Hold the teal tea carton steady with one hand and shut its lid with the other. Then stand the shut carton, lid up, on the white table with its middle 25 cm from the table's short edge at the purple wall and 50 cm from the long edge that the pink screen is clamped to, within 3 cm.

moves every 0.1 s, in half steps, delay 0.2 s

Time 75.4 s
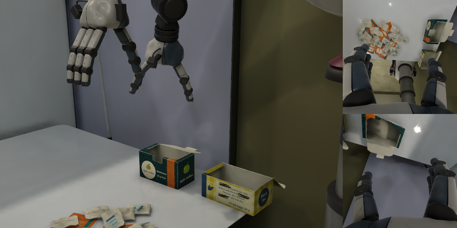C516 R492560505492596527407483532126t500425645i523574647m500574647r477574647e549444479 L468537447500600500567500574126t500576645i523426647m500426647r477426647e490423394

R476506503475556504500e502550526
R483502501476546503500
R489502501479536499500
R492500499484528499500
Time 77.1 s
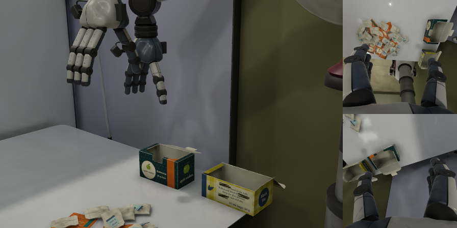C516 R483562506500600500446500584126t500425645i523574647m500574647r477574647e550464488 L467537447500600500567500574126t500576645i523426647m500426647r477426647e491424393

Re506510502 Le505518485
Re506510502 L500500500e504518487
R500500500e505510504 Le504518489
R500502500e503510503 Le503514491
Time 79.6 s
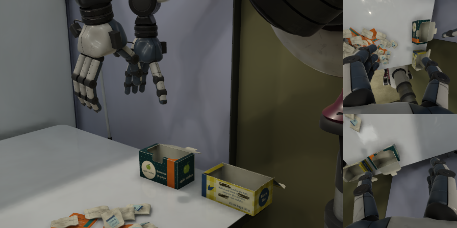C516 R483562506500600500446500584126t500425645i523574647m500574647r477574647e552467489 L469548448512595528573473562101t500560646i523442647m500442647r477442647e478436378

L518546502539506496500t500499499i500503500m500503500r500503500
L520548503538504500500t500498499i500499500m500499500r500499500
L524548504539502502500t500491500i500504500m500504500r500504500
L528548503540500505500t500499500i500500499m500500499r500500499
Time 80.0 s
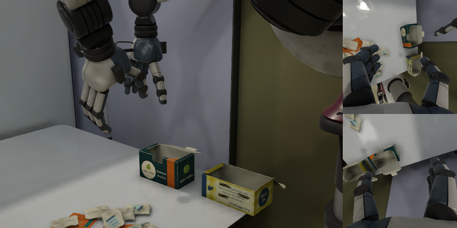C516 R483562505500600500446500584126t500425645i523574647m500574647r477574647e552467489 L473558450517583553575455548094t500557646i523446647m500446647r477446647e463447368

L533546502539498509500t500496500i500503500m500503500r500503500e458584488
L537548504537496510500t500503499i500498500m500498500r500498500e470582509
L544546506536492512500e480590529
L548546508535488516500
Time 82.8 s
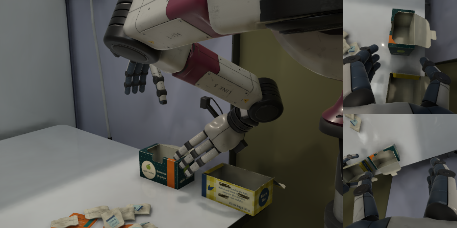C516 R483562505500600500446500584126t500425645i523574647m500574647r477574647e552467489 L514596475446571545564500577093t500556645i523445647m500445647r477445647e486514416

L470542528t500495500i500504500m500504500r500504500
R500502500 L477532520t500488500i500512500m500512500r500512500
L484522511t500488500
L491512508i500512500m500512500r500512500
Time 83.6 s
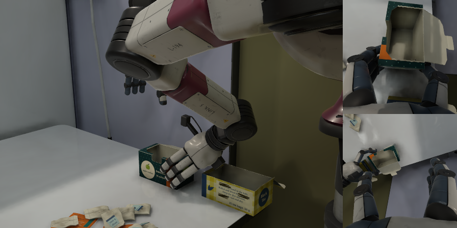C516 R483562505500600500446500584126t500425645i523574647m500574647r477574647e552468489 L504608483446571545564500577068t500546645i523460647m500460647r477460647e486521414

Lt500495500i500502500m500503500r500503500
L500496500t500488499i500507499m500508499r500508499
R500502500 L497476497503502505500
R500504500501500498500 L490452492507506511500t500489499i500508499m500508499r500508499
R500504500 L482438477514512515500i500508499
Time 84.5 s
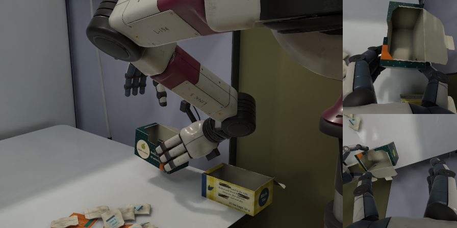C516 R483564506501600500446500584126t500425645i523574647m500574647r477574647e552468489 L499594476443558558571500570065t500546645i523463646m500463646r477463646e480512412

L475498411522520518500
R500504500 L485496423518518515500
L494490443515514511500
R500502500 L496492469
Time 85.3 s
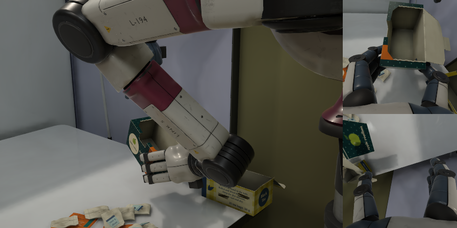C516 R483565505501600500446500584126t500425645i523574647m500574647r477574647e551469489 L493590453450535579584500554065t500546645i523463646m500463646r477463646e470511404

R506534496
R509566491499498502500
R514576484
R515566480
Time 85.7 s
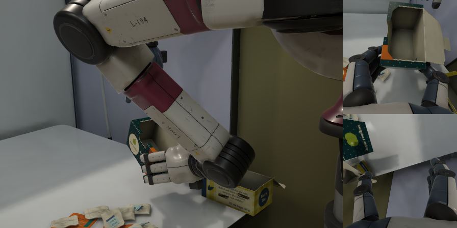C516 R484570505500600500446500584126t500425645i523574647m500574647r477574647e551471489 L494590453449534579584500554065t500546645i523463646m500463646r477463646e470511404

R519542475e496508501
R522514472502500501500e504486499 Le498502493
R524478472
R521450473
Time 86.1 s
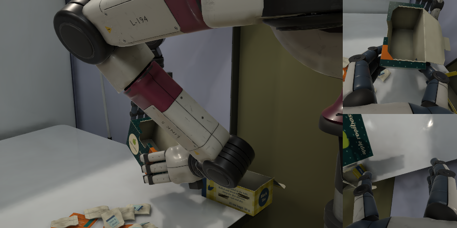C516 R488582500500600500445500584126t500425645i523574647m500574647r477574647e549475489 L493590454449534579584500554065t500546645i523463646m500463646r477463646e470511404

R514434471
R506436464498500499500
R494444456497498503500
R483452450496496505500
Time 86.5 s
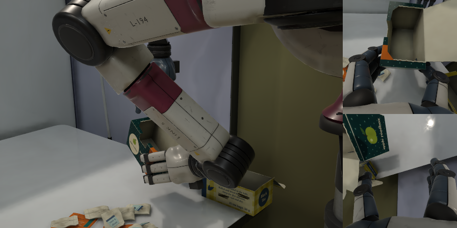C516 R492571494499600501446499584126t500425645i523574647m500574647r477574647e553464487 L494590453449534579584500554065t500546645i523463646m500463646r477463646e470511403

R475464449494496506500
R468478449494496506500e496496492
R463498454493496508500
R459516459493496508500
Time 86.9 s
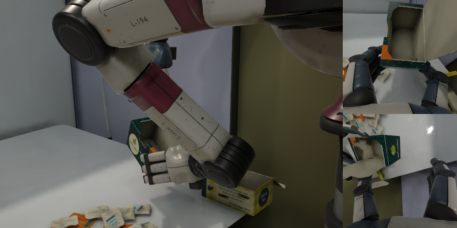C516 R487562483495600498443499582126t500425645i523574647m500574647r477574647e554456483 L494590453449534579584500554065t500546645i523463646m500463646r477463646e470511403

R463528467496496507500
R466532476496496507500
R473532485
R482526490499498504500
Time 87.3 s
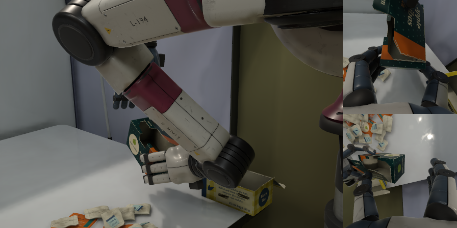C516 R479566474490599494441499581126t500425645i523574647m500574647r477574647e550460481 L493590453449534579584500554065t500546645i523463646m500463646r477463646e470511403

R486518491499498504500
R486512491499498504500
R485508493499498504500
R485508493
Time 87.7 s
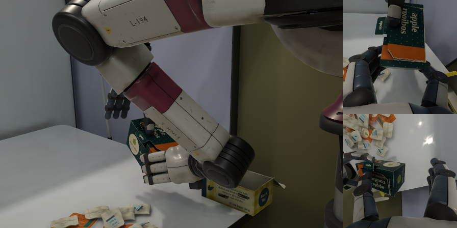C516 R475571472488599492440499580126t500425645i523574647m500574647r477574647e546465481 L493590453449534579584500554065t500546645i523463646m500463646r477463646e470511403

R486506491497500503500
R484506492
R485506495499498504500
R485508495
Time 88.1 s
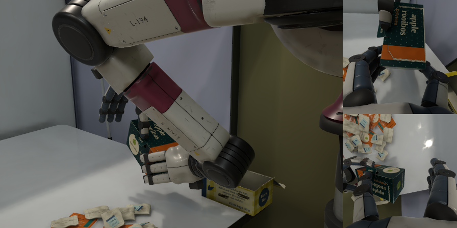C516 R472572470486598490439499579126t500424645i523574647m500574647r477574647e545468480 L493590453449534579584500554065t500546645i523463646m500463646r477463646e470511403

R488512498
R491514501
R494512504
R499510504
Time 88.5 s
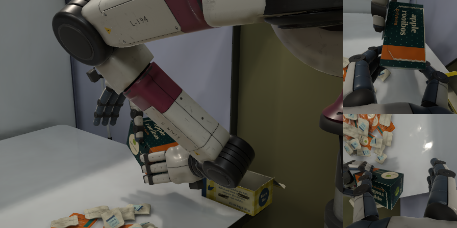C516 R469574470485598490439499579126t500424645i523574647m500574647r477574647e543471479 L493590453449534579584500554065t500546645i523463646m500463646r477463646e470511403

R501506504
hold
hold
R500500500 Li500505500
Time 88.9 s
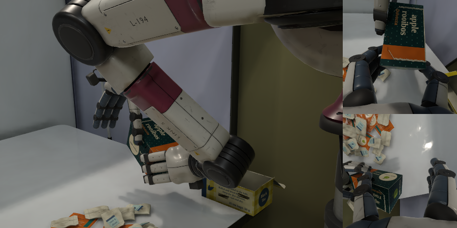C516 R468576470485598490439499579126t500424645i523574647m500574647r477574647e542473480 L494590453449534579584500554065t500546645i523463646m500463646r477463646e470511403

R498498499
R493494496
R489484494
R494458498498500499500
R504434506e520462509 L497500503
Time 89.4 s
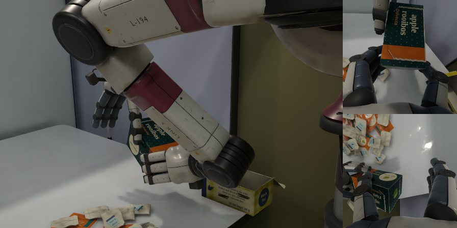C516 R468576470484598490439499579126t500424645i523574647m500574647r477574647e542473479 L493590453449534579584500554065t500546645i523463647m500463646r477463646e470511403

R522422522501502498500e533446515 L480504516496500499500
R535420539504504495500e540442518 L456508530493500496500
R543428548505504491500 L435512544492500493500
R545440549506504489500 L423516554488500492500
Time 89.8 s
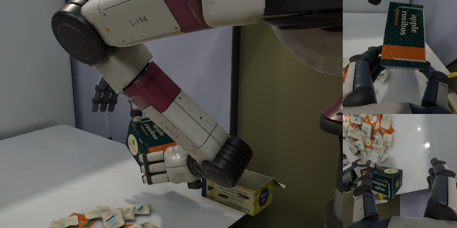C516 R469563472485598490439499579126t500424645i523574647m500574647r477574647e546465480 L492591455449535579584500554065t500546645i523463647m500463646r477463646e469510403

R537456540505504491500 L415516558486498491500
R527472528503502492500 L415516558484496491500
R514486515 L415518558483496488500
R504496506501502498500 L415516558483496488500
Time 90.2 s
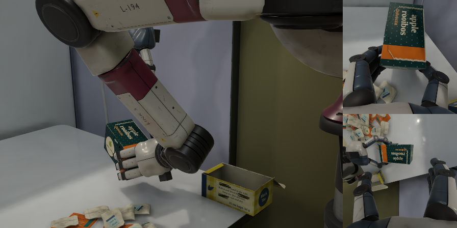C516 R478550482490599494442499581126t500424645i523574647m500574647r477574647e554455483 L476594466451544575584500555065t500546645i523463647m500463646r477463646e465503400

L415518558483496488500
L415518558482496490500
L416522556482496490500
L417524553484496491500
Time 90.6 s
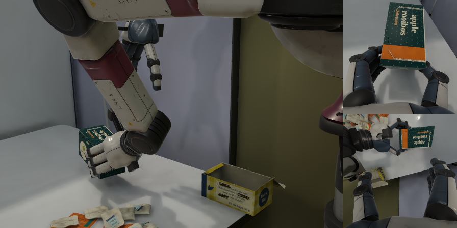C516 R480548483492600495442500582126t500424645i523574647m500574647r477574647e555454483 L457599479453557567582500558065t500546645i523463647m500463646r477463646e465500400

L426522545486496491500
L437520536490498492500
L453516527494500494500
L469516517495500496500
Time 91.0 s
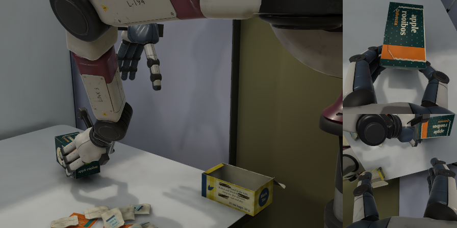C516 R480548483492600495442500582126t500424645i523574647m500574647r477574647e555454483 L439604490455567559580501560065t500546645i523463647m500463646r477463646e470503405

L484514510
L495512503t500491500m500505500r500505500
L500508500t500497500i500502500m500502500r500502500
Lt500501500i500499500m500499500r500499500
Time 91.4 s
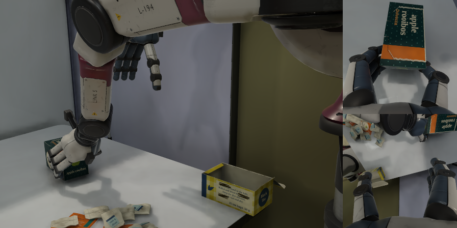C516 R480548484492600495442500582126t500424645i523574647m500574647r477574647e555454483 L432607494458571556580500560065t500546645i523463647m500463646r477463646e476508409

L501502498t500502500i500498500m500498500r500498500
Lt500503500i500496500m500496500r500496500
Lt500504500i500495500m500496500r500496500
Lt500512500i500484500m500485500r500485500
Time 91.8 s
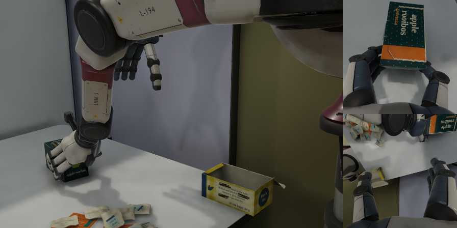C516 R480548484492600495442500582126t500424645i523574647m500574647r477574647e555454483 L432608494457571556580500560069t500548645i523462647m500462646r477462646e476510410

Lt500512500i500483500m500483500r500483500
Lt500507500r500486500
hold
hold
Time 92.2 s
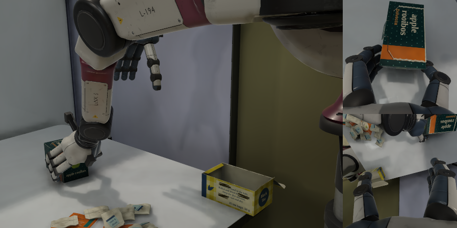C516 R480548483492600495442500582126t500424645i523574647m500574647r477574647e555454483 L432608494457571556580500560089t500556645i523449647m500450647r477450647e476510410

hold
hold
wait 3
L507490492
L515478482
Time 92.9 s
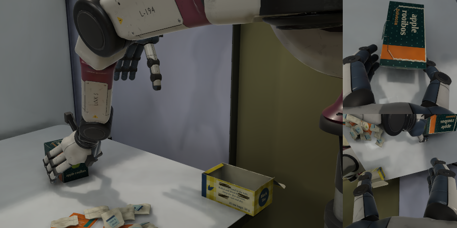C516 R480548483492600495442500582126t500424645i523574647m500574647r477574647e555454483 L432608494457571556580500560098t500558645i523443647m500443647r477443647e476510410

R500500500 L523460470
L531448458501500498500
L537438451
L537436451
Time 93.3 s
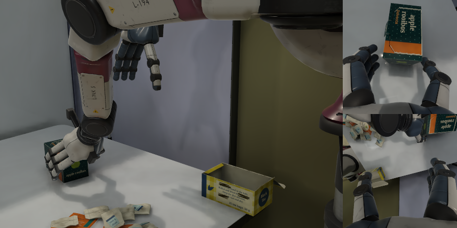C516 R480548484492600495442500582126t500424645i523574647m500574647r477574647e555454483 L435604490457571556580501560098t500558645i523443647m500443647r477443647e471502407

L533446458
L523460468500500500500
L512478483
L504494495
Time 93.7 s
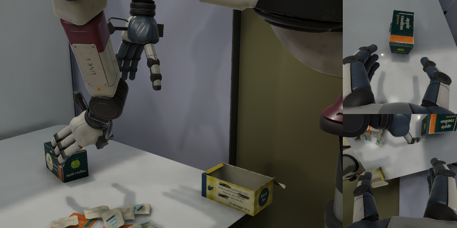C516 R480548484492600494442500582126t500424645i523574647m500574647r477574647e555454483 L443591480458571557580500560098t500558645i523443647m500443647r477443647e465486399

hold
hold
hold
hold
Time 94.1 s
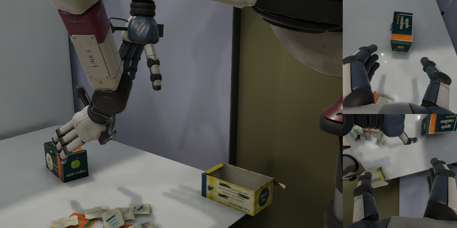C516 R480548484492600495442500582126t500424645i523574647m500574647r477574647e555454483 L444588478457570557580500560098t500558645i523443647m500443647r477443647e464483398

hold
hold
hold
hold
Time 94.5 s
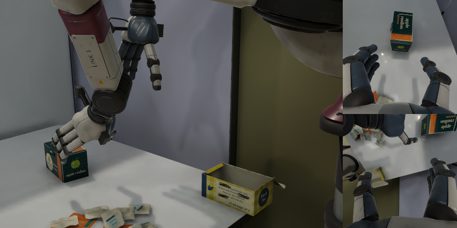C516 R480548484492600495442500582126t500424645i523574647m500574647r477574647e555454483 L444588478457570557580500560098t500558645i523443647m500443647r477443647e464483398

hold
